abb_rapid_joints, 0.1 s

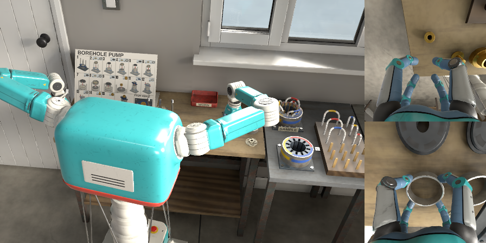R joints 78 68 -83 90 -87 72 -18, 514 -359 21, 1 1 -100, -58 -82 -1, 67, tips 0 -40 123, 40 0 123, 0 40 123, -40 0 123. L joints 81 109 -96 138 -91 65 6, 287 418 60, -1 0 -100, 79 -62 0, 42, tips 0 28 123, 27 0 123, 0 -28 123, -27 0 123. Torso joints 323. Camera -933 -469 1247, 74 18 -65, 25 -97 2
T_ROB_R: MoveAbsJ [77.8,68.2,-83.4,89.8,-86.7,71.9,-17.5], vmax, fine, tool0;
T_ROB_R: g_MoveTo 66.7;
T_ROB_R: Set_thumb [0.0,-40.0,122.7];
T_ROB_R: Set_index [39.7,0.0,122.6];
T_ROB_R: Set_middle [0.0,40.0,122.6];
T_ROB_R: Set_ring [-40.3,0.0,122.9];
T_ROB_L: MoveAbsJ [81.3,109.5,-95.9,137.6,-91.2,64.5,5.8], vmax, fine, tool0;
T_ROB_L: g_MoveTo 42.1;
T_ROB_L: Set_thumb [0.0,28.0,123.0];
T_ROB_L: Set_index [27.3,0.0,123.3];
T_ROB_L: Set_middle [0.0,-27.5,123.3];
T_ROB_L: Set_ring [-27.3,0.0,123.3];
Set_torso [322.6];

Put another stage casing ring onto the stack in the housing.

T_ROB_R: MoveAbsJ [78.6,68.6,-83.0,90.5,-86.2,72.9,-17.1], vmax, fine, tool0;
T_ROB_R: g_MoveTo 51.7;
T_ROB_R: Set_thumb [0.0,-13.8,114.1];
T_ROB_R: Set_index [1.6,0.0,106.9];
T_ROB_R: Set_middle [0.0,1.8,106.8];
T_ROB_R: Set_ring [-2.1,0.0,107.1];
T_ROB_L: MoveAbsJ [81.2,109.5,-96.0,137.7,-91.2,64.5,5.8], vmax, fine, tool0;
T_ROB_L: g_MoveTo 42.4;
T_ROB_L: Set_thumb [0.0,27.7,122.3];
T_ROB_L: Set_index [27.7,0.0,123.4];
T_ROB_L: Set_middle [0.0,-27.9,123.4];
T_ROB_L: Set_ring [-27.7,0.0,123.4];
